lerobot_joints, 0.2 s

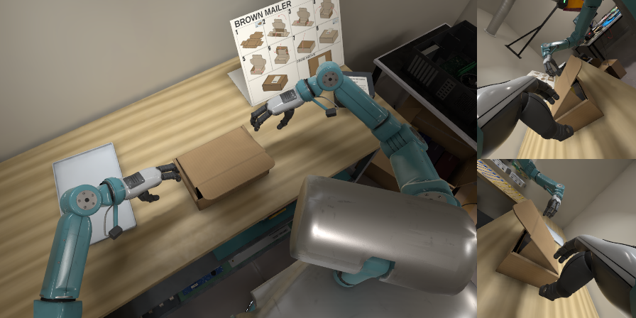R joints 61 42 -30 96 96 -74 -39, 553 -169 134, 9 31 -95, 28 90 32, 64, tips 15 7 124, 21 86 126, 4 86 126. L joints 79 58 -60 97 123 -61 -55, 523 179 147, 7 -36 -93, -13 92 -36, 61, tips 15 -9 124, 21 -86 125, 5 -85 125. Torso joints 208. Base. Camera 119 184 913, 43 -24 -87, -51 -86 -1
{"right_j1.pos": 60.8, "right_j2.pos": 42.2, "right_j3.pos": -30.3, "right_j4.pos": 95.8, "right_j5.pos": 95.6, "right_j6.pos": -74.2, "right_j7.pos": -38.9, "right_grip.pos": 66, "right_thumb_x.pos": 15.1, "right_thumb_y.pos": 7.5, "right_thumb_z.pos": 124.4, "right_index_x.pos": 21.0, "right_index_y.pos": 86.1, "right_index_z.pos": 125.7, "right_middle_x.pos": 4.1, "right_middle_y.pos": 86.1, "right_middle_z.pos": 125.6, "left_j1.pos": 78.6, "left_j2.pos": 57.7, "left_j3.pos": -59.8, "left_j4.pos": 97.3, "left_j5.pos": 122.6, "left_j6.pos": -61.1, "left_j7.pos": -54.8, "left_grip.pos": 64, "left_thumb_x.pos": 15.2, "left_thumb_y.pos": -8.9, "left_thumb_z.pos": 124.0, "left_index_x.pos": 21.0, "left_index_y.pos": -85.5, "left_index_z.pos": 125.2, "left_middle_x.pos": 4.5, "left_middle_y.pos": -85.0, "left_middle_z.pos": 125.4, "t1.pos": 208.2, "forward.pos": 0.0, "left.pos": 0.0, "turn_left.pos": 0.0}

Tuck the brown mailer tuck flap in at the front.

{"right_j1.pos": 70.3, "right_j2.pos": 33.2, "right_j3.pos": -35.4, "right_j4.pos": 86.0, "right_j5.pos": 94.4, "right_j6.pos": -79.1, "right_j7.pos": -41.5, "right_grip.pos": 66, "right_thumb_x.pos": 15.4, "right_thumb_y.pos": 7.4, "right_thumb_z.pos": 124.0, "right_index_x.pos": 21.1, "right_index_y.pos": 86.1, "right_index_z.pos": 125.8, "right_middle_x.pos": 4.1, "right_middle_y.pos": 86.3, "right_middle_z.pos": 125.6, "left_j1.pos": 81.9, "left_j2.pos": 58.0, "left_j3.pos": -60.3, "left_j4.pos": 104.6, "left_j5.pos": 122.8, "left_j6.pos": -58.6, "left_j7.pos": -49.7, "left_grip.pos": 65, "left_thumb_x.pos": 15.7, "left_thumb_y.pos": -9.1, "left_thumb_z.pos": 123.9, "left_index_x.pos": 21.0, "left_index_y.pos": -85.4, "left_index_z.pos": 125.2, "left_middle_x.pos": 4.5, "left_middle_y.pos": -85.0, "left_middle_z.pos": 125.4, "t1.pos": 208.5, "forward.pos": -0.1, "left.pos": 0.0, "turn_left.pos": 0.0}
